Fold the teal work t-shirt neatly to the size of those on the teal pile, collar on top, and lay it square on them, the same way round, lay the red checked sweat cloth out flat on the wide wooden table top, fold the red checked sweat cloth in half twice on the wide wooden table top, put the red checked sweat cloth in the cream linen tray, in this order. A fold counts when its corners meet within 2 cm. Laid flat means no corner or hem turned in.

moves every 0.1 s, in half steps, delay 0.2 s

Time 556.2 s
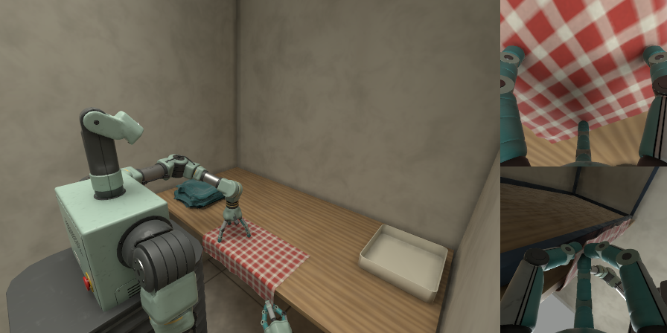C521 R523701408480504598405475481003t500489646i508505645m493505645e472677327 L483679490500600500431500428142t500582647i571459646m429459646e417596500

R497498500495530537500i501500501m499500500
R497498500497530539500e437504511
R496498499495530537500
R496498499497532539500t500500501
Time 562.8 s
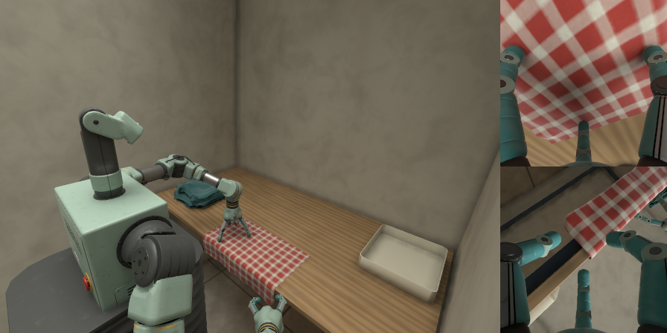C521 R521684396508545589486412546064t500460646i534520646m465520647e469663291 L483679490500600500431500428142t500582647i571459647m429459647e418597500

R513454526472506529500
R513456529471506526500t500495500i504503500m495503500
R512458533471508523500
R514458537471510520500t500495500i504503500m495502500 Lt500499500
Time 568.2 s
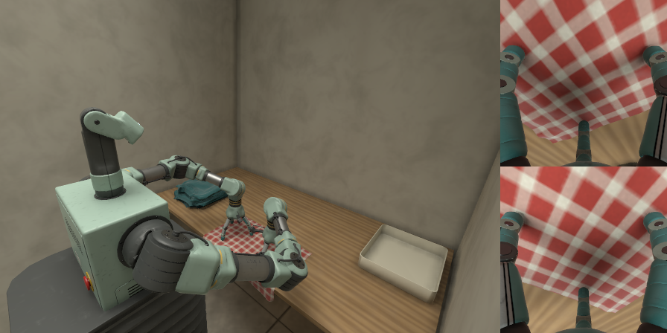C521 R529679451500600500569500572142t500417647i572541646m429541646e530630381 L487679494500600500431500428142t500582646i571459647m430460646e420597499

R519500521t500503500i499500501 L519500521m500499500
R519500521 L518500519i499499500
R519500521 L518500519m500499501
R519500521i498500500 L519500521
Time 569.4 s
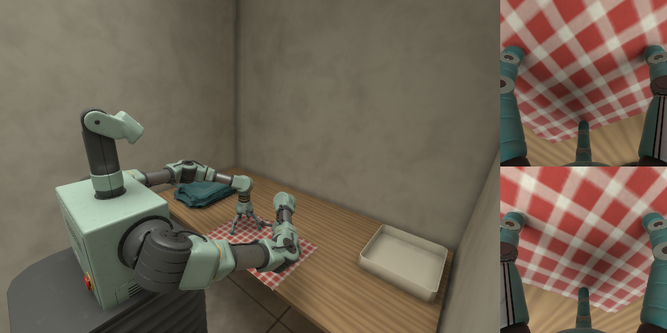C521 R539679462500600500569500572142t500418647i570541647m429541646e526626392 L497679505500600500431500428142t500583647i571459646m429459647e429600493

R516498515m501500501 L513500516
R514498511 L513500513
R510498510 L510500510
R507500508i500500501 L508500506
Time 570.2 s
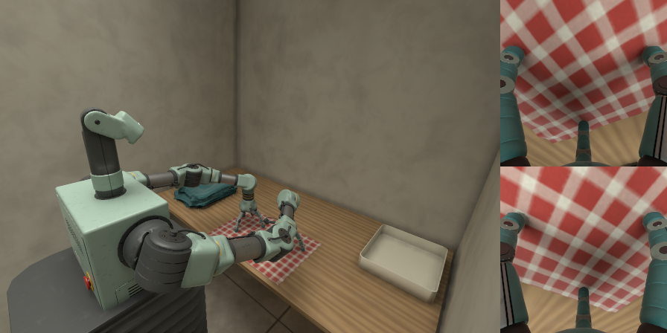C521 R544679467500600500569500572142t500418646i571541647m429541647e523621399 L502679509500600500431500428142t500582646i571459646m430459647e436603488

hold
hold
Rm501501500 Li499500501
R498496496 L498496496m500500501
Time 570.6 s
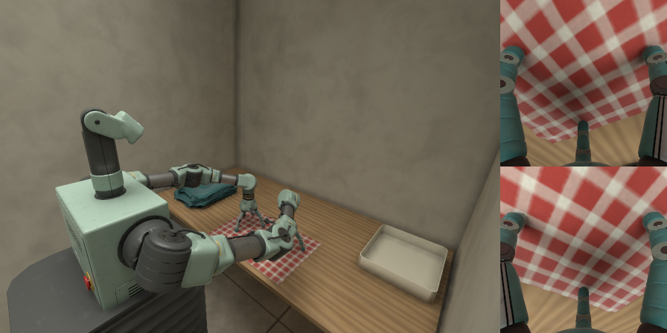C521 R544679467500600500569500572142t500418646i571541647m429541647e522621399 L502679510500600500431500428142t500582647i571459646m430458646e437603487

R497488495 L498490496
R497480495 L498480496t500500499m500501500
R495468496 L495470496m500501500
R495464496t500499500m500499500 L494464495i500500499
R494464495 L494466495
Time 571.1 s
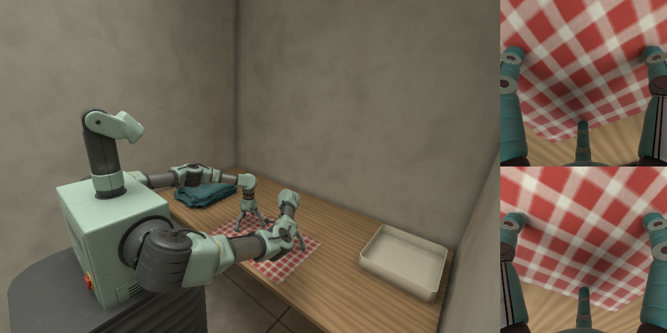C521 R544678467500600500569500572142t500419647i571541647m429542647e523621399 L502679510500600500431500428142t500582647i570459647m430458647e436602488

R496472492t500503501i497498501m503497501 L494472495501500498500t500497501i497502501m503502501
R497480487503500497500t500508502i492495503m508495503 L489480494503500497500t500493503i492505503m508505503
R497482482504500495500t500501500i499499500m501499500 L483480492505500497500t500498501i498501501m501501501
R493480474506498492500t500504501i495497502m505497502 L475480490507500495500t500495501i494504502m506504502
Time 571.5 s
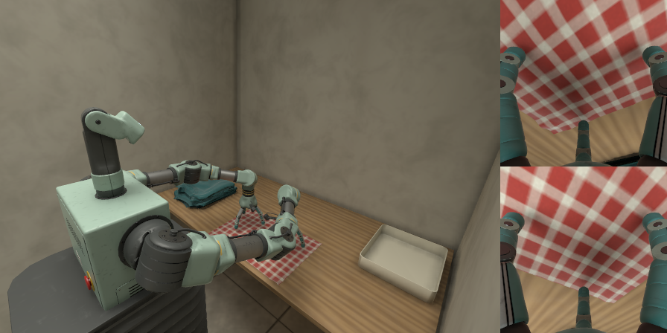C521 R544673467500600500569500572142t500418647i570541647m430540647e524619398 L502674509500600500431500428142t500581646i570459647m430459647e435599490

R492474465509498492500t500498499i502501499m497502499 L469474485509502492500t500501498i504498498m497498498e451472532
R491470457512498489500t500503501i497498501m503498501 L460472483512502489500t500498500i498502500m503502500e444468537
R492466450513498487500t500501499i501501498m498501498 L454466481514502489500t500500499i503499498m497498498
R490466446514498486500t500502499i500500498m500500498e531520433 L448466478516502487500t500499499i499500498m501500498
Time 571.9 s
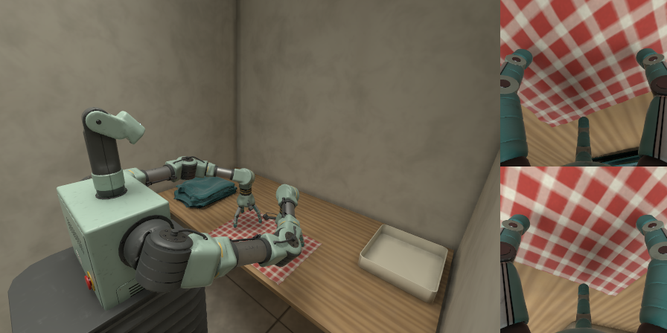C521 R544670463504600503568495573136t500423648i566538649m435538649e528621392 L499671508503600504431505428134t500576648i564463649m435463649e428596495

R489466440514498486500t500502499i500500498m500500498 L445466476516502487500t500498499i499500498m501500498
R488466439514498486500i498499499m502499499 L442468473517502485500i498501499m502501499
R485468436514498486500t500503500i496498501m503498501 L440470472516502487500i499501500m501501500
R485470433515498484500i498499500m502499500 L437472472516504487500t500494501i493505502m507505502
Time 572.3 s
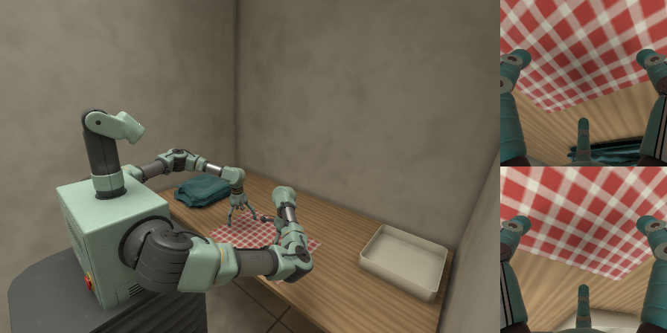C521 R542665455512599512567483573134t500425647i565538647m435538647e534624380 L491665505511599513431517430133t500575647i564463647m436462647e416589501

R481476431515498484500t500501500 L436474471516504487500t500498500i499501500m501501500
R481480428515496484500t500503501i494496501m506497501 L434478470517504485500t500496501i494504501m506503501
R478484428514496486500t500501500i498499500m501499500e511516426 L434484467517502485500t500500499i500500499m500500499
R478490428514498486500t500502500i501500500 L432490466517502485500t500499500i498501500m502501500
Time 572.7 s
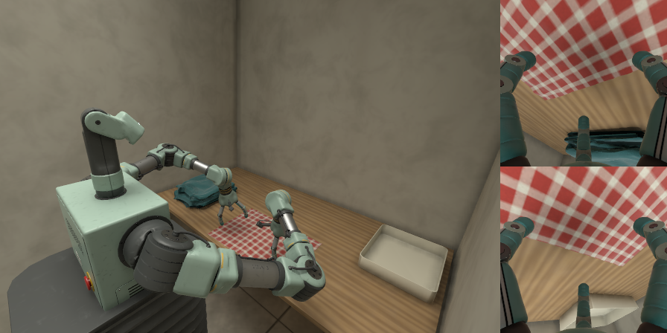C521 R540660445521596521564471571128t500428647i562536647m438536647e539625366 L481661501519596522431529433123t500570647i560466648m440465648e404584506

R476494431515498484500t500502500i497498500m503498500 L435494466516502487500t500494501i492504501m508504501
R476500434515498484500t500501499i499499499m501500499 L438502465516502487500t500499500i500499500m499500500
R474508437515498484500t500503499i497499499m502499499 L441508465516502487500t500496500i496502500m504502500
R473516442515498484500t500504499i498499499m502499499 L447516464517502485500t500499499i501499499m499500499
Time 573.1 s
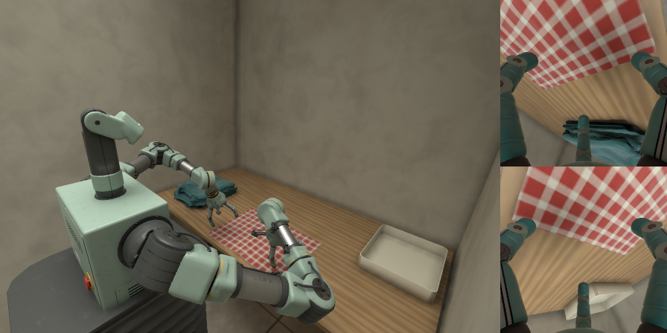C521 R537659433529591529559459569123t500431647i560535647m440534647e541627353 L470659497528591531433541438117t500568647i557467648m443467648e393584508

R470526448515498484500t500504500i497498500m504498500 L452524464517502485500t500497500i499501499m501501499
R469534452515496484500t500503500 L456534465517504485500t500499500i499501500m501500500
R469540459514498486500t500503500i497498500m503498500 L462538464517504485500t500494500i493505500m507504500
R469542465514498486500t500503500 L468542466516502487500t500499500i499501500m501500500
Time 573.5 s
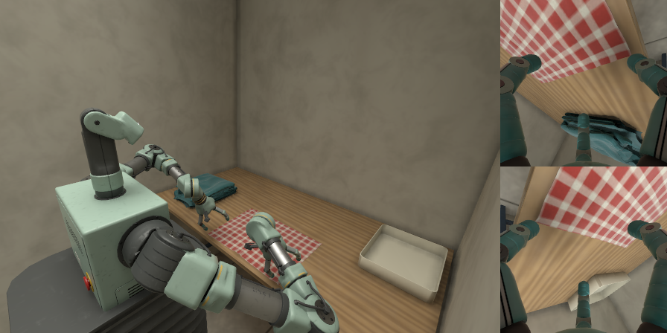C521 R533661423537585538554447566114t500435646i556532646m443533647e539632341 L461661491536585539437552443112t500565647i555468647m445468647e387588509

R471540472513498487500t500503500i497498500m503498500 L474542469514502489500t500495500i494503500m506503500
R475538477512498489500t500499500i498499500m501499500 L479538475512502489500t500499499i501499499m500500499
R480532481509498489500t500503501i493496501m506496501 L484532479510502490500t500497499i499500499m501501499
R483524486508498491500t500502500i498499500m503499500 L487524484509500492500t500498500i496502500m503502500e502536494
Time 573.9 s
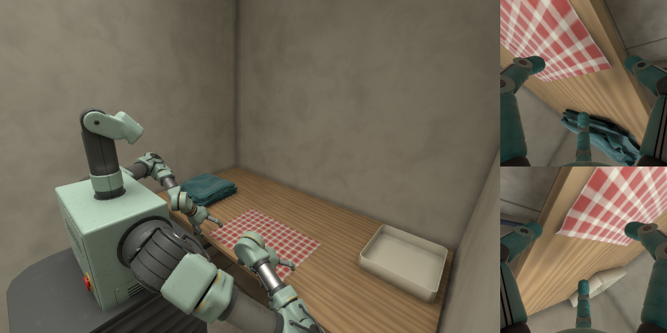C521 R528668418544578545548438562107t500438646i553531646m446531647e533640331 L456668486543578545440562449104t500561647i551471647m448470647e386599508

R488516490t500503500i496498500m504498500 L492516488t500499500i499500500m500501500
Rt500507500i491495500m509495500 Li501500500
Rt500501500i499499500m501499500 L498502496m499499500
Ri504502500m497502500
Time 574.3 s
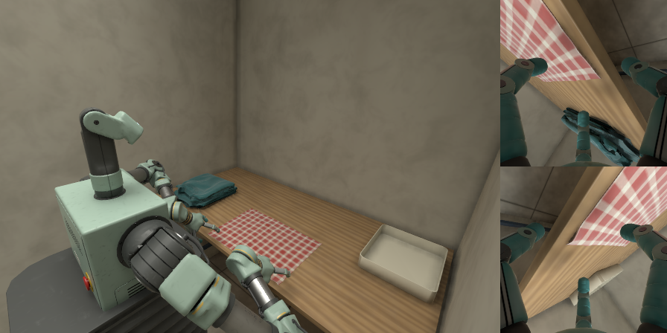C521 R525673415547573549544432559099t500441647i549528647m451529647e529643326 L454673483547574549443567453098t500558647i548472647m451472647e386606507

hold
hold
Ri501501500
hold
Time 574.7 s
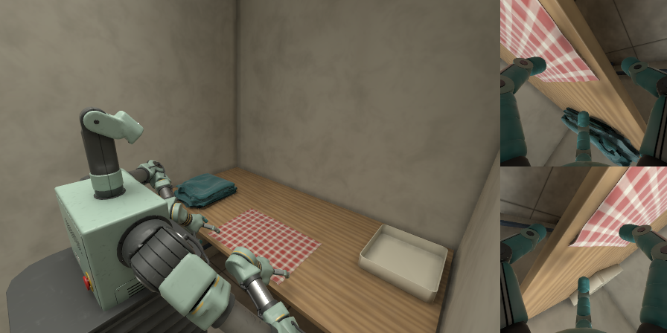C521 R525673415547573549544432559098t500442647i549528647m451528647e529644325 L453673483547573549443568453099t500558646i550471647m450471647e386607507

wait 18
R500502500 L501504498
R500508500 L501510498
R502518501 L502520501
R503526503 L502524504
R507528508 L507526508
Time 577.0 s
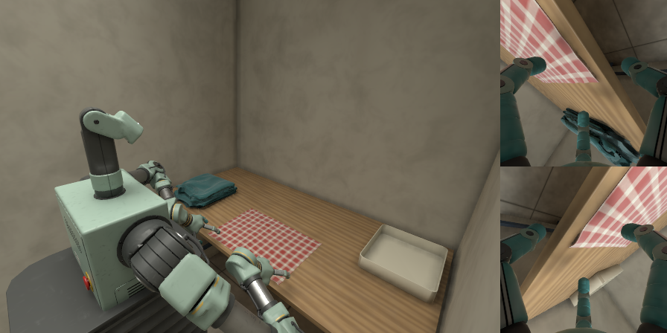C521 R525674415547573549544432559100t500442647i550529647m450529647e529644325 L454674483547573549443568453100t500558646i550471647m450471647e386607506

R511524512 L511524512
R515518517 L516518515
R519512521 L519512521
R521510522 L521510522
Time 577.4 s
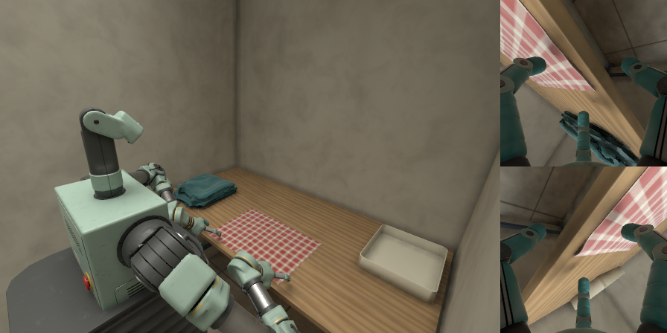C521 R526679417547573549544432559100t500442647i550529647m450529647e528645325 L455679485547573549443568453100t500558646i550471647m450471647e386610506

R521508522 L521508522e509488505
R516506518 L516506518
R511506514 L513504513
R507504508 L505506507
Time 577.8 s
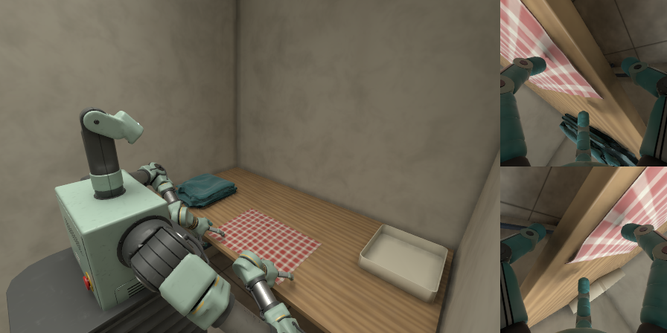C521 R530681420547573549544432559100t500442647i550529647m450529647e528645327 L459681489547573549443568453100t500558646i550471647m450471647e387610506

R503508503 L502508501
R498510499 L498510499
R497510497 L498510499
R495506496 L497506497
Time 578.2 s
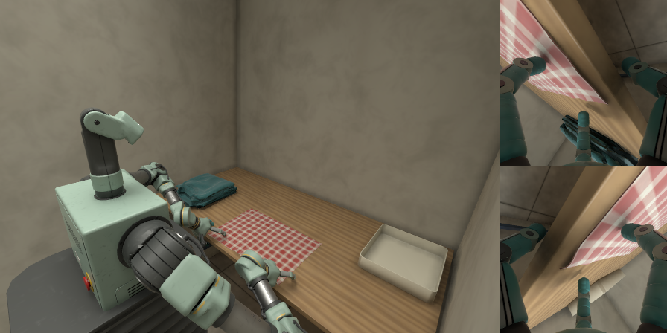C521 R532683422547573549544432559100t500442647i550529647m450529647e529645328 L460683490547573549443568453100t500558646i550471647m450471647e388609506

R494502495 L494502495
R492500491 L491500492
R489498488 L489500488
R485498483500500500500i501498500 L487498484
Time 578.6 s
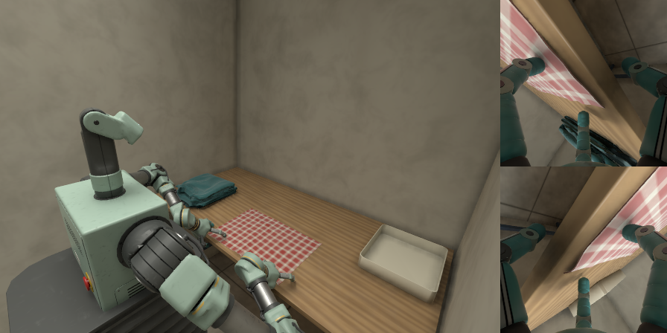C521 R531684422547573549544432559100t500442647i550531647m450529647e528646327 L460684490547573549443568453100t500558646i550470646m450471647e388610506

R482498481i500497500 L484498482
R481498479 L482498481i500503500
R481498479 L482498481e497504500
R481498479i500497500 L482498481i499503501e498506499
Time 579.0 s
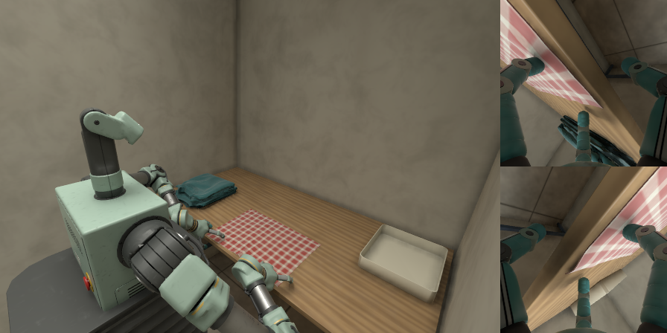C521 R529684419547573549544432559101t500442647i550531647m450529647e527646325 L458684487547573549443568453101t500558646i551469646m450471647e387612505

R482498481i500497500 L482498481i499504501e498506499
R481498479i500496500 L484500482e498508499
R481498479 L482500481i499504500e498508499
R481500479 L482500481
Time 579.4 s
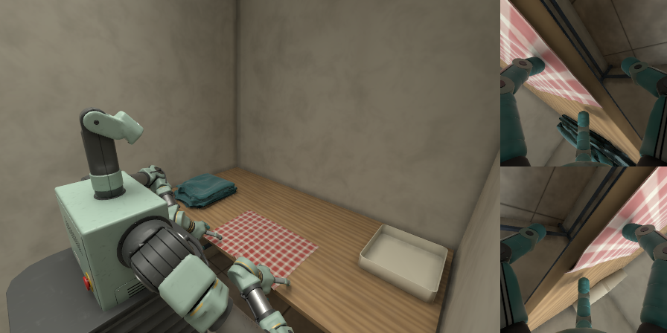C521 R526684416547573549544432559100t500442647i551530647m450529647e526646323 L455684484547573549444568453100t500558646i551470647m450471647e386613505

R482500481 L482500481
R484500482 L483500483
R484498485i499496500 L486498486i499505500
R487498487 L489500488
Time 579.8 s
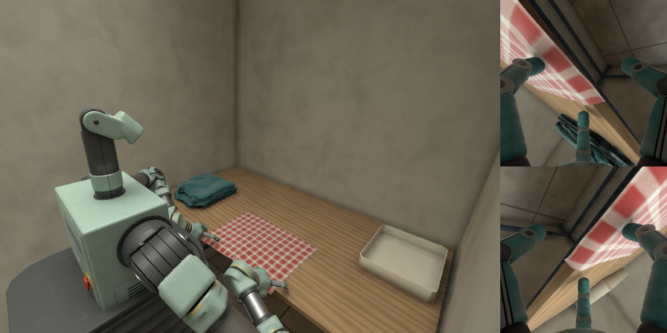C521 R523684413547573550544432559101t500442647i551530646m450529647e525647321 L452684482547573549444568453100t500558646i550470647m450471647e386615505

R489500491 L492500491
hold
R495500496i499496500 Li500505500
Ri499496500 Li500506500
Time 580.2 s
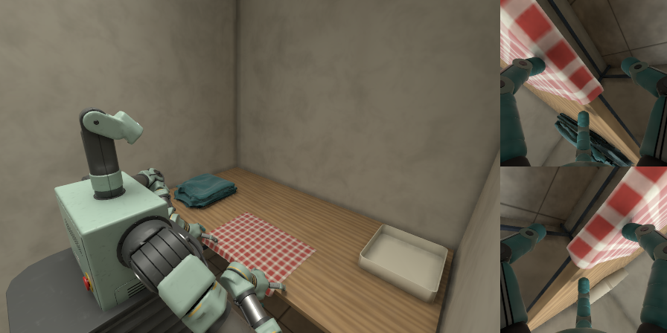C521 R521684411547573550544432559100t500442647i551529646m450529647e524647319 L451684480547573549444568453100t500558646i550470647m450471647e385616504

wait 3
L497500497i500506500
hold
Ri499495501
R498496499 L498496499i500507500
R498490499 L498490499
R500486500501500498500t500501500i499497500 L500486500502502501500i499504500
R502488504503500497500 L502488501504500498500i499502500
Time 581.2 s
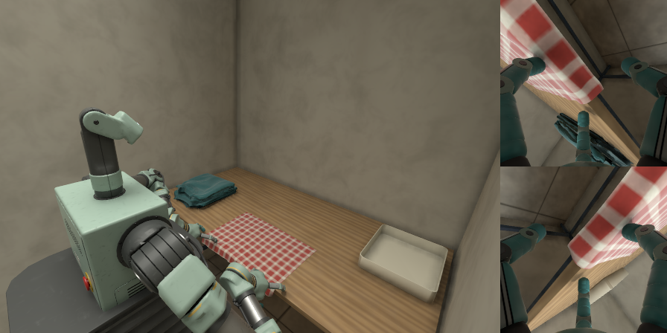C521 R521684411547573550544432559100t500442647i550529647m450529647e524648319 L450684480547573549444568453100t500558646i550471647m450471647e385617504

R505490507508502493500t500502500i498500500m502499500 L505490507506500492500t500498500i496500500m503502500
R508496512515502491500t500506500i493498500m507496500 L510494510511498486500t500494500i492502500m507505500
R511498514519504490500t500501500i498501500m501499500 L513496516514496483500t500498500i499498500m501501500
R515498517521504486500t500504500i493497500m505497500 L515496517515496481500e486534489
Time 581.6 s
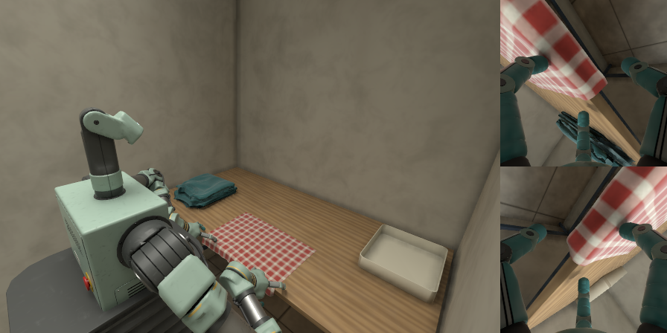C521 R521682411548572550543431558098t500443647i549527647m450529647e524648319 L451682480548572550444569454098t500558646i549474647m451471647e384617504

R513496519521504486500t500499500i501501500m499500500 L515496517515496479500t500501500i502498500m498499500e483536486
R512498517521504486500 L515496517515496479500
R512498517521504486500t500499500m499501500 L513498516515496479500i498501500m502501500
R515500517521504486500t500501500 L515498517515496479500t500495500i492505499m508504499e486532486
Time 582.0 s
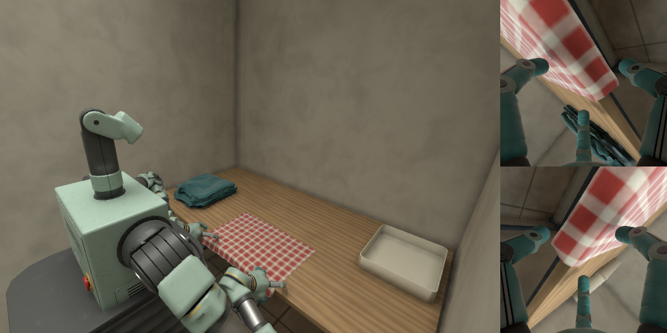C521 R524682414554562557539422549088t500447647i544525647m455526647e522649318 L454682483554563557453578459094t500555646i547473647m452473647e382622503

R513500516520502488500t500502500i497499500m503499500 L513498516514498480500t500498500i498501500m502501500e483534483
R511500512518502491500t500506499i492496499m507496499 L510498513511498483500i501499500m499499500
R505500507513500493500t500501500i499500500m500499500 L505498507509500489500t500498500i501499500m499500500
R500502500t500505500i495497500m505497500 L500500500505500494500
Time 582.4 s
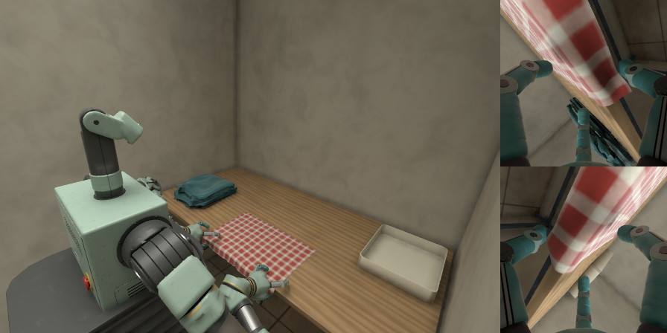C521 R527682417560551562534414538090t500447647i546526647m454527647e520651317 L456681486559551562464586464085t500552646i543476646m457475646e380627500

R494502495t500502500i500499500m501500500 L495502493t500499500i499501500
R490502490t500503500i495497500m505497500e500498497 L490502490t500495500i493504500m506503500
R487500487t500502500i499499500m502499500e500498497 L487498487t500497500i498501500m503501500
R487496484t500504500i496498500m504497500e499496494 L486496486t500499500m501500500
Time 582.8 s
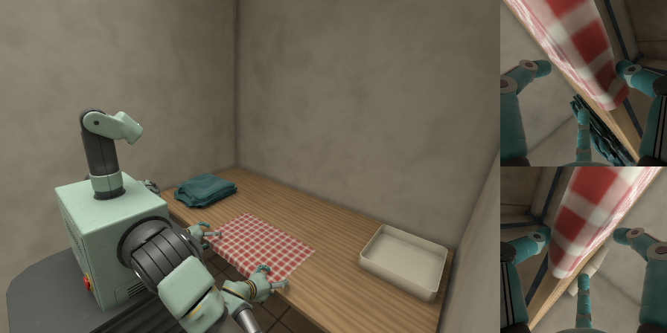C521 R527682418561545565531411533079t500451646i541524647m459524647e519651316 L457682487562545564468589467086t500551646i544475646m456475646e378630499

R487492484t500502500i498499500m502499500 L485494483t500495500i495503500m506503500
R485490483t500502500i497498500m503498500 L485492483t500498500i498501500m502501500
R486488486t500506499i492495498m508496498 L487490484t500495500i496502500m504503500
R487486487t500501500i499500500m501500500 L486488486t500495500i496502500m503502500
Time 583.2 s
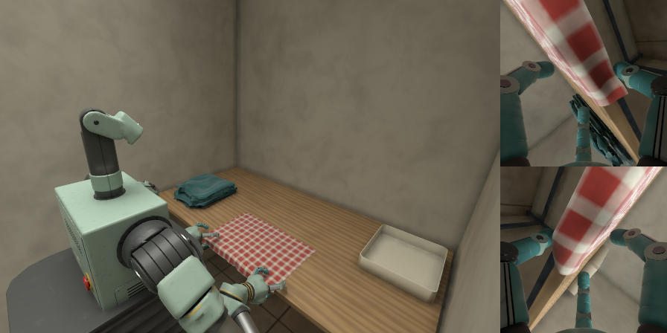C521 R525682416561545565531411533072t500455646i538522647m462522647e519651315 L455682485562545564468589467078t500548646i541477646m460477646e377631498

R487482487t500504499i495497499m505497499 L487488487m504503500
R489482488t500502501i500500501m500499501 L489488488t500495500i496502500m504502500
R489482488t500504501i497498501m503498501 L490486490t500495500i496502500m504502500
R492482491t500504501 L492484491t500495500i496502500m504502500
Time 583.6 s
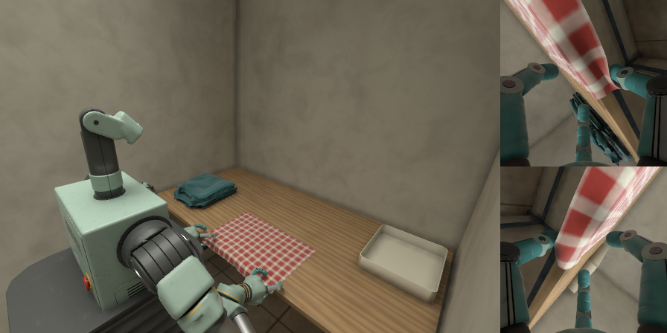C521 R523680414561545565531411533064t500458646i534519646m466520646e518651313 L453680483562545564468589467067t500541646i536479646m464479647e375632497

R493484492t500505500i496498500m504498500 L492484491t500495500i496502500m504502500
R494486495t500505500 L493486492t500496500i496503500m504502500
R494490495t500504499i494497498m506497498 L494490495t500495500i496503500m504502500
R494494495t500503500i497499500m502499500 L495494496i496502500m504502500e503496503
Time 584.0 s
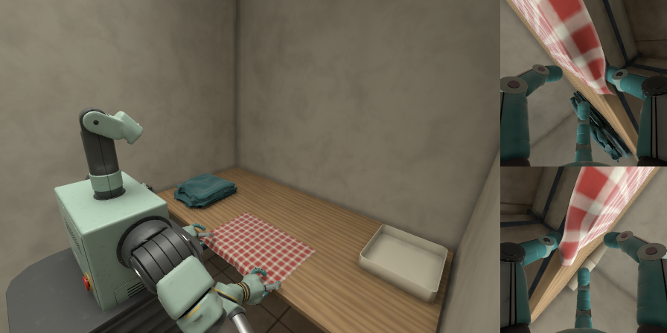C521 R522678412561545565531411533056t500463647i531518647m469518647e518651312 L452678481562545564468589467056t500535646i532481646m468482647e374633497

Rt500503499i497498499m503498499 Lt500497499i497502499m504502499e506496502
Rt500507498i493496498m507496498 Lt500499500i498501500m502501500
Rt500501500i499499500m501500500 Lt500496499i496503499m504503499
Rt500504499i495497499m504497499 Lt500500501i500500501m500500501
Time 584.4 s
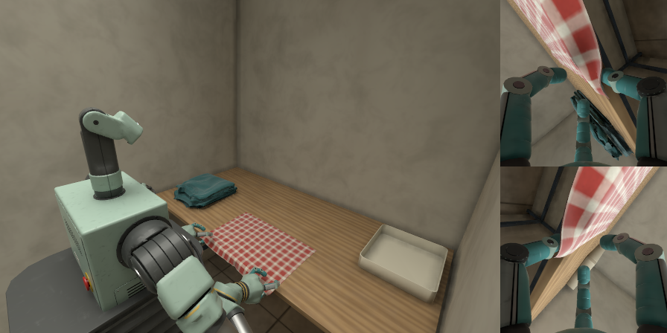C521 R521677412561545565531411533047t500468646i526516646m473516646e517651312 L451677481562545564468589467046t500530646i527484646m473484646e374633497

R498498499t500498501i503502501m497502501
Ri503502501m497501501
Rt500498501 Lt500501500
hold
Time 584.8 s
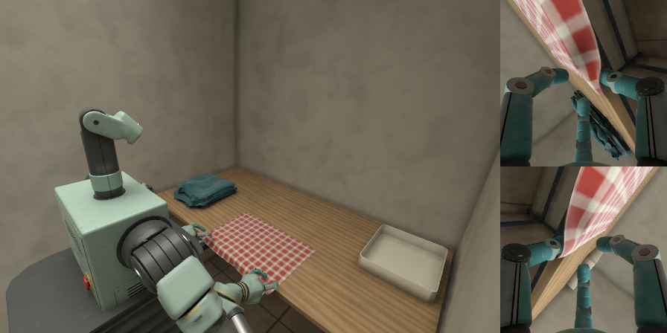C521 R521677412561545565531411533038t500471645i522513645m477513645e517651311 L451677481562545564468589467043t500530647i526485647m474485647e374633497

Rt500502500i499499500m501500500 Lt500498500i498501500m502501500
R498500499i497498499m503499499 L497498497t500496499i495503498m505503498
R497502497t500501500i499499500m501500500 L497500497t500498500i498501500m502501500
Rt500501500i499499500m501499500 L495502496t500498499i498501499m503502499
R495504496t500504499i495497499m505497499 L495504496t500495498i494503498m506504498
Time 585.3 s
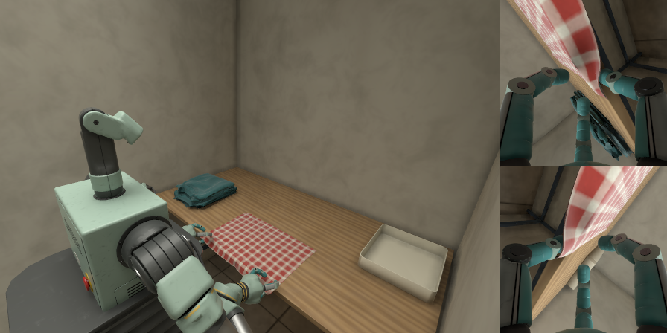C521 R521677412561545565531411533041t500471646i524514646m475514646e517651311 L451677481562545564468589467038t500528646i524487646m477486646e374633497

Rt500504501i497498501m503498501 L497504495t500496500i497502500m503502500
R497504495t500504501i497498501m503498501 L498504496t500499500i498501500m502501500
R498504496t500504501i497499501m503499501 L498504496t500502501i502499501m499499501
R497504495t500502499i498499499m502499499 L497504497t500501501i501500501
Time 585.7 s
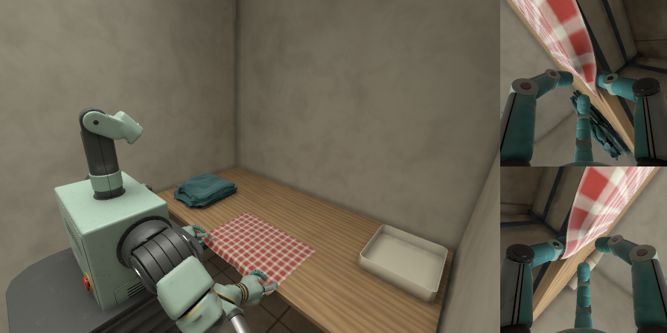C521 R521678411561545565531411533034t500475647i521512646m478513646e517651311 L450678480562545564468589467030t500524646i520488645m481489646e374633497

R497504497t500506498i493496497m507496497 L495504496t500497499i496502499m504502499
R495504496t500505500i496497500m504497500 L495504496t500496501i497502501m503502501
Ri498499501m502499501 Lt500496501i497502501
R495504496t500503501i498499502m501499502 L497504497t500497501i497501501m503502501
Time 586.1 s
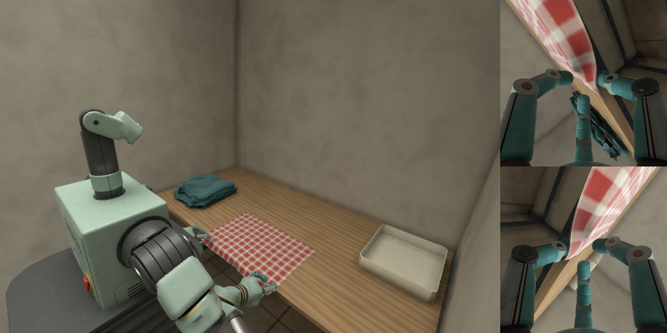C521 R520679411561545565531411533023t500480646i517510645m483510645e516651311 L450679480562545564468589467028t500523646i519489646m482489646e374634496

Rt500504500i497498500m503498500 L497504497t500494500i496502500m504503500
R497504497t500501499i499499499m501499499 L495504496t500494500i495503500m505503500
R497502497t500505498i494497497m506497497 L497504495t500494500i495503500m505503500
R495504496t500503500i497498500m504498500 L497504495t500498499i499501499m502501499
